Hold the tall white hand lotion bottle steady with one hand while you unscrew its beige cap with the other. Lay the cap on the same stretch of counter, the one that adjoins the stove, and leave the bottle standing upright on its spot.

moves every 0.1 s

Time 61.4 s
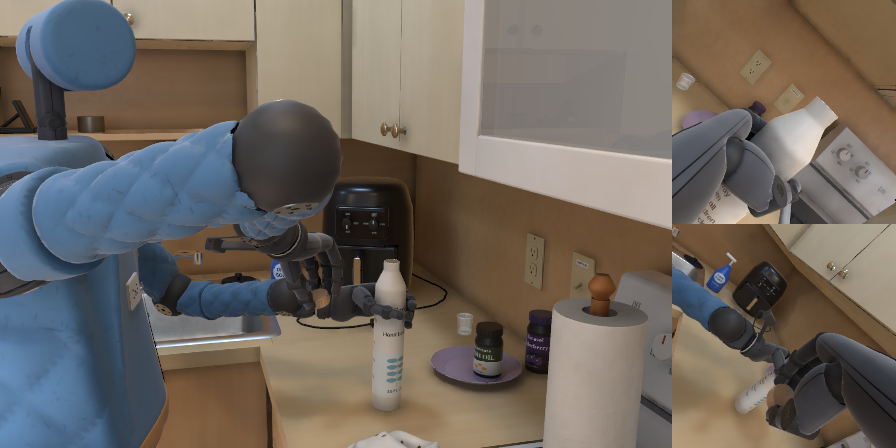C511 R491573486523594525534467588024t517525623i525564625m506566625r486559621e489513381 L529591517572514432431501427017t518473622i525435622m506444623r486436619e412600569

R502550507497512505500t504531489i499482493m500487495e517538524 Li500507499m500507496
R502550506495511507500t503527491i499484494m500488495e513528528
R502550505493509509500t503529490i499483494
R502550505492509510500t503527491i499485495
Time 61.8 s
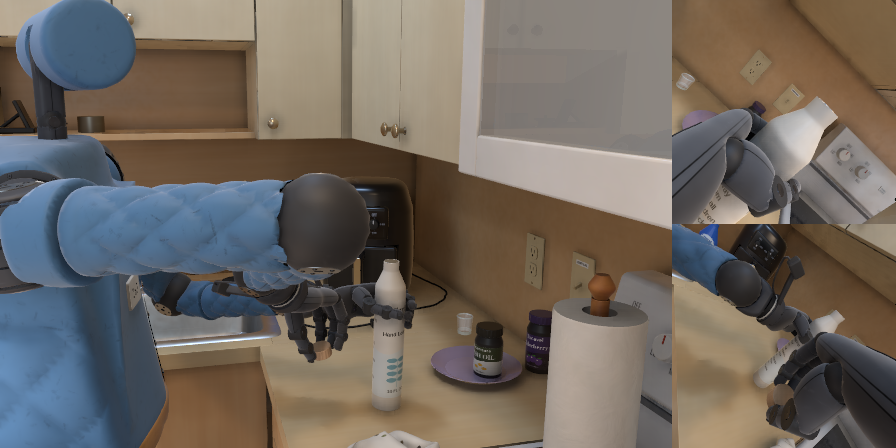C511 R492599489517597515553478582024t517525623i525564625m506566625r486559621e495527393 L529591517572514432431501427017t518473622i525435623m506444622r486436619e412600569

R503548505493509510500t504529490i499484494e505524525 Lt501477493i500509498m500506498
R502545504493508509500t504531489i499483494m500487495e503522523
R502541503494507508500e501522520
R501537502496506506500e500521516
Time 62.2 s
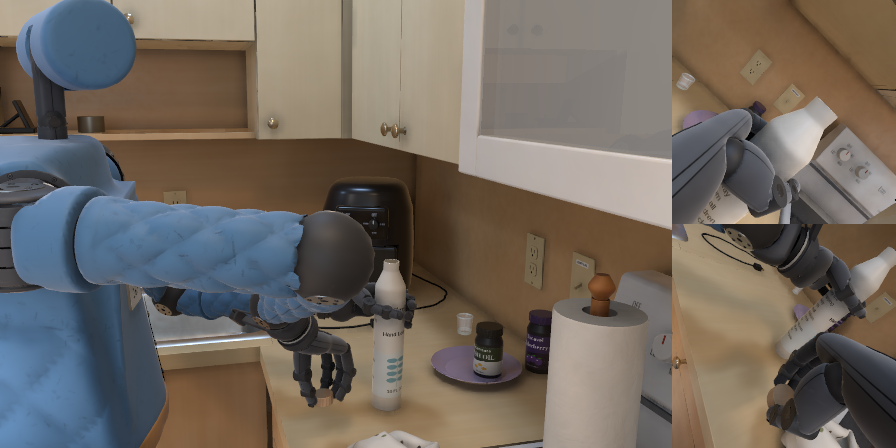C511 R493619491504600503565495576024t517525623i525564625m506566625r486559621e496538403 L529591517572514432431501427016t517472622i525435622m506444623r486436619e412599569

R501532502497504504500
R500526501498502503500
R499521500t503523493i499487496m500489496
R499515499t503521494i499488496m500490496
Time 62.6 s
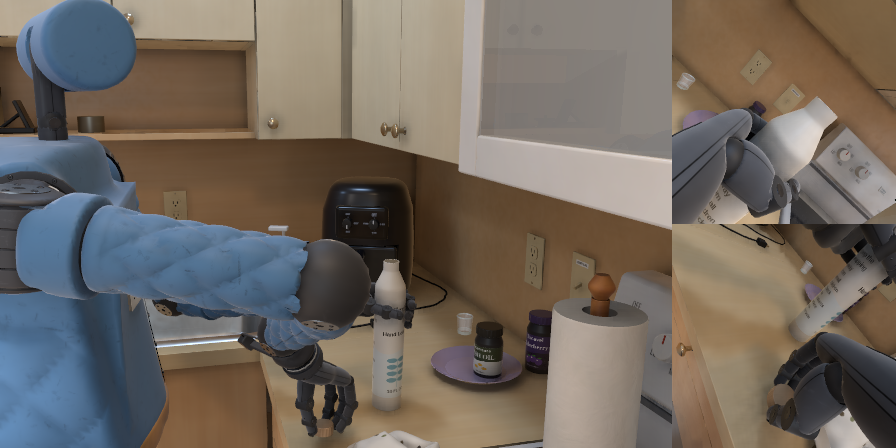C511 R493632491499600500568501573024t517525623i525564625m506566625r486559621e496546407 L529591517572514432431501427016t517472622i525435622m506444623r486436620e412600569

R499510499
R499505499
hold
R500499500
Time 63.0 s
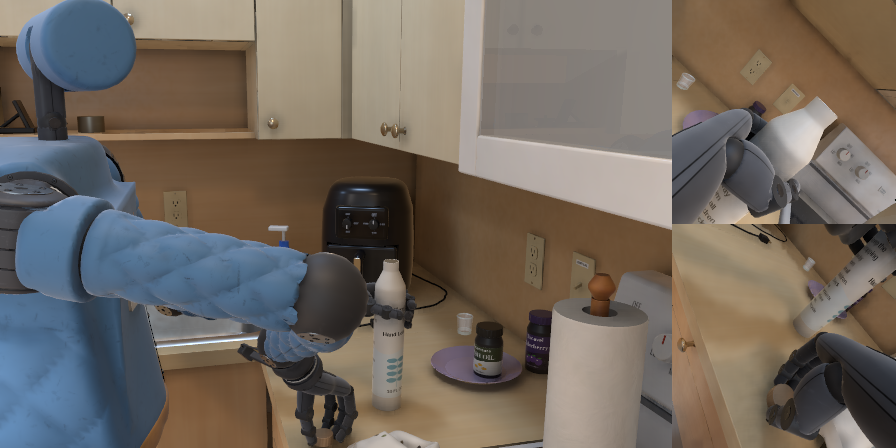C511 R493635491499600500568501573024t517524623i525564625m506566625r486559621e495549407 L529591517572514432431501427016t517472622i525435622m506444623r486436620e412600569

hold
R499499500
hold
L499498499
hold
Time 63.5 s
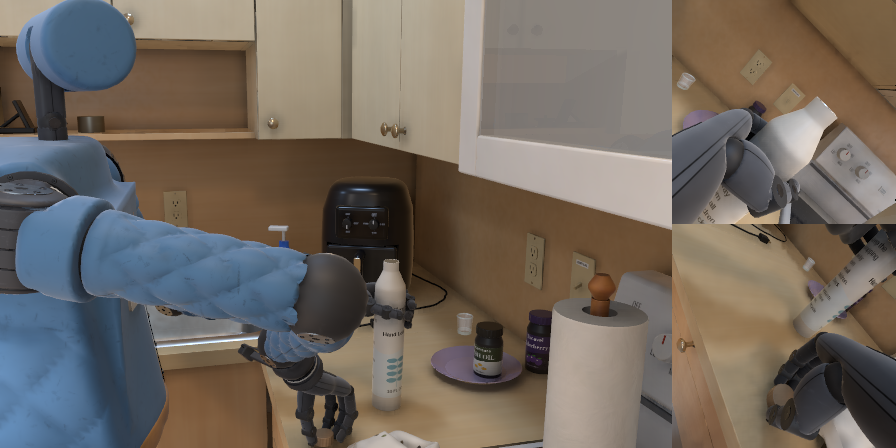C511 R493635491499600500568501573024t517524623i525564625m506566625r486559621e495549407 L529591517572514432432501427016t517472622i525435622m506444623r486436620e412600569

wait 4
Li500508499r500505498
hold
Rt502520495i499489497m500491497 Lt502479495i500508499r500505498
Rt501509499i500495499m500496499 Lt501491498i500504499m500503499r500502500
Rt500499500i500501500m500501500 Lt500500499i500501499m500499500r500500501
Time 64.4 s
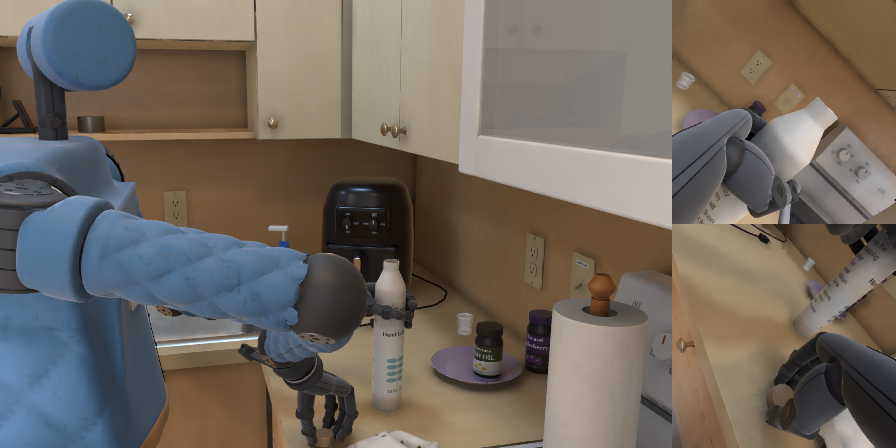C511 R493635491499600500568501573026t517523624i525564625m506566625r486559621e495549407 L529591517572514432431500427019t517474622i525434623m506443623r486436620e412600569

Rr500501500 Lt500500499i500499500r500499500
Rt500499500i500502500m500502500r500502500 Lt500501500i500498500m500498500r500498500
Rt500499500i500502500m500502500r500503500 Li500498500m500498500r500497500
Rt500497500i500504500m500504500r500505500 Lt500502500i500497500m500496500r500496500
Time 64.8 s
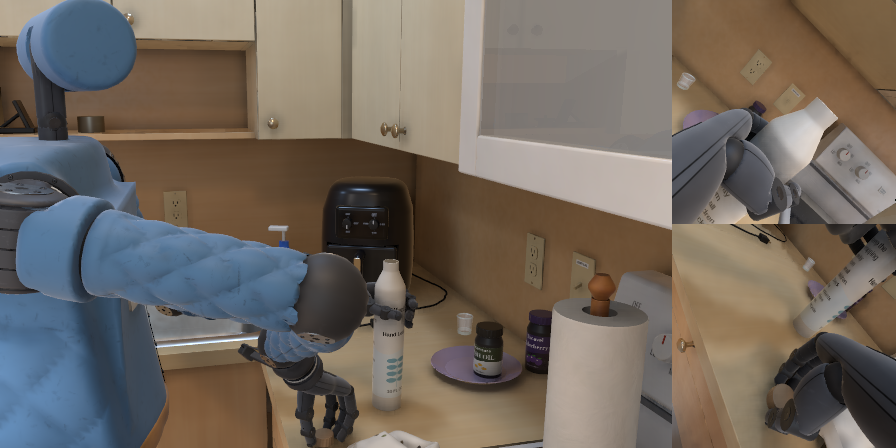C511 R493635491499600500568501573031t517521624i525567625m506569625r486562621e495549407 L529591517572514432432500427024t517477622i526432623m506441623r486433620e412600569

Rt500493500i501511500m500509500r499509500 Lt500510501i501488501m500485500r499489501
Rr499514500 Lt500519501i502479501m500480501r499487501
Rt500496500r499513500 Lt500520502i502476501m500479502r499485501
Rt500499500 Lt500518500i502481500m500478501r499483501
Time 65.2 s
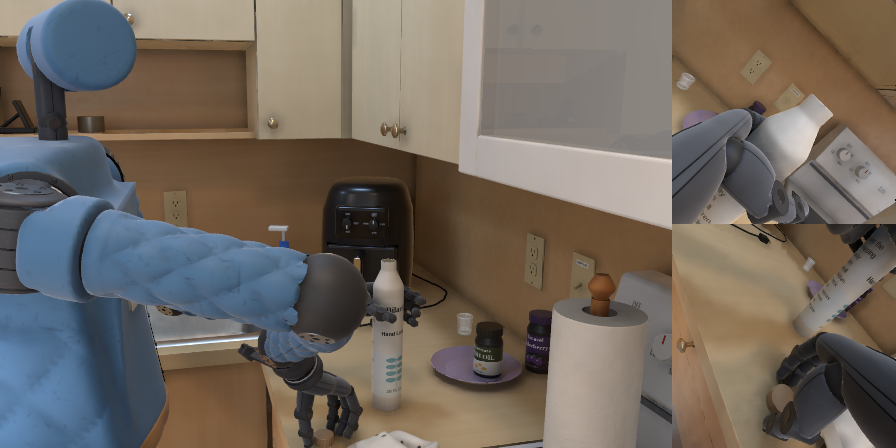C511 R493635491499600500568501573046t517515624i526577625m506578625r485577621e495549407 L529591517572514432431501427067t516496624i528407624m506418625r484417621e412600569

Lt500510500i501491500m500484500r499485500
Lt500503500i500499501m500490500
Li500503500
Li500503500
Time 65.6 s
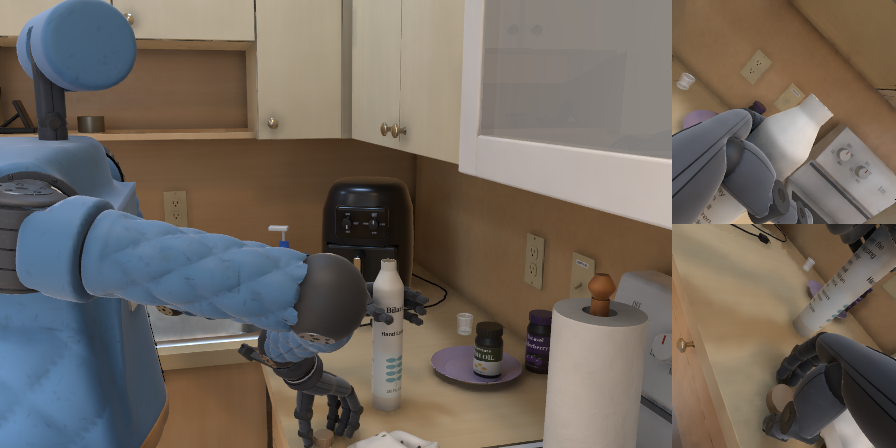C511 R493635491499600500568501573046t517515624i526577625m506578625r485578621e495549407 L529591517572514432431501427081t516502624i528405625m506405625r483405621e412600569

R499491499 L494499504i500501500
R499479499 L488500510499500499500
R499469500503503498500 L481499516
R499463500507506495500e501488489 L475497522
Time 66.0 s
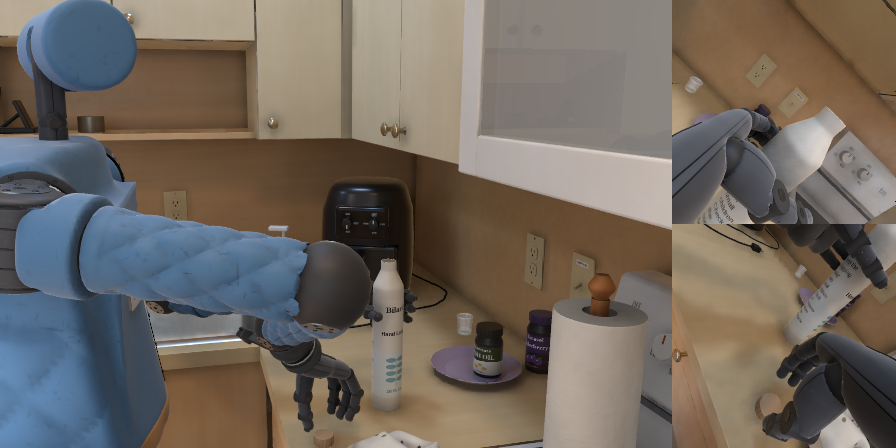C511 R493626492501600503571497571046t517515624i526577625m506578625r485578621e496545405 L523591523572513432432500427081t516502624i528405625m506404625r483405621e407600572

R499464500510509492500e500495488 L471494527
R500468500512510491500e499502488 L468491530
R500474500512510492500 L469489529
R500477500511510492500 L472486526
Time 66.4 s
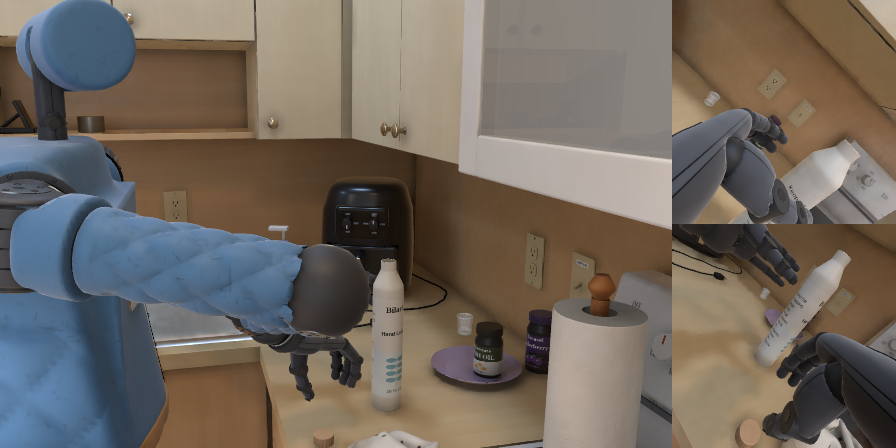C511 R494614492514597518578478559046t517515624i526577625m506578625r485578621e495545400 L511588534572513432432500427081t516502624i528405625m506404625r483405621e393594584

R499480500510509492500 L476485521e478477525
R499482500509508493500 L479484518e482477522
R499486499508507495500 L483485515e483485513
R499489499506505496500 L486489511e485492506
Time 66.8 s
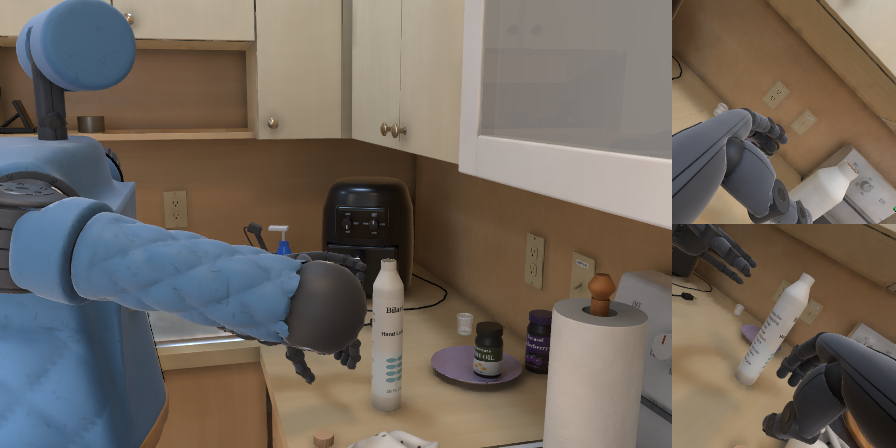C511 R495605493527592529581462544046t517515624i526577625m506578625r485578621e495549400 L501582544572513432431500427081t516502624i528405625m506404625r483405621e383585593

R500492499504503497500 L491493506e491496503
L496496502e497499500
Le500501499
hold
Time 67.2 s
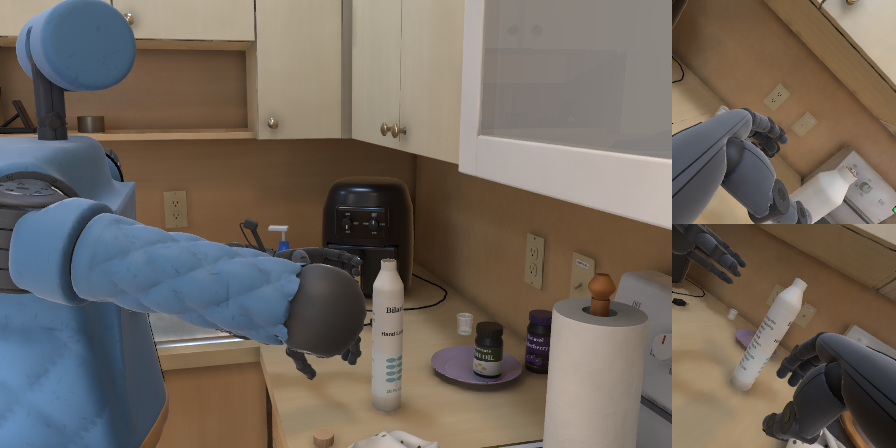C511 R495604493529590531581459542046t517515624i526577625m506578625r485578621e494550400 L500581545572513432431500427081t516502624i528405625m506404625r483405621e380584593

hold
hold
hold
hold
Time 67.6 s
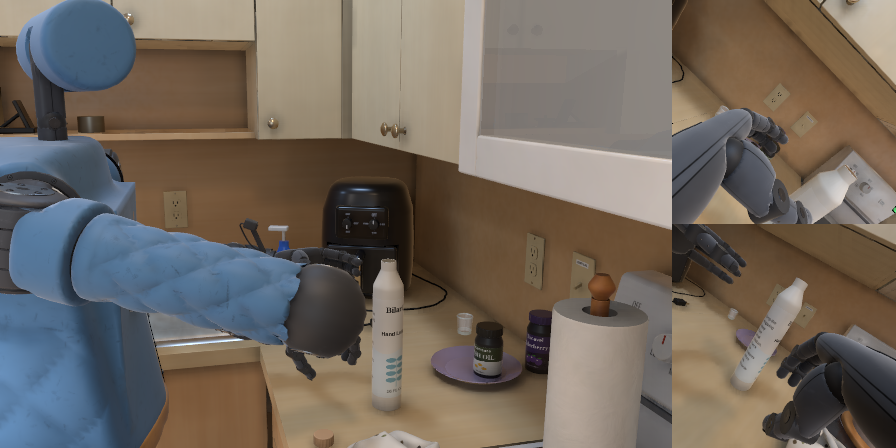C511 R495604493529591531581460542046t517515624i526577625m506578625r485578621e494550400 L500581545572513432432500427081t516502624i528405625m506404625r483405621e380584593

R499499499
hold
hold
hold
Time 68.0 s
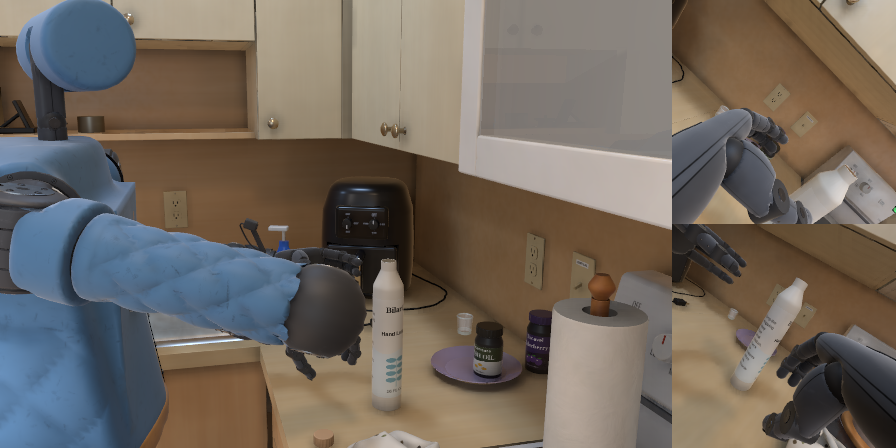C511 R495604493529591531581460542046t517515624i526577625m506578625r485578621e494550400 L500581545572513432431500427081t516502624i528405625m506404625r483405621e380584593

done
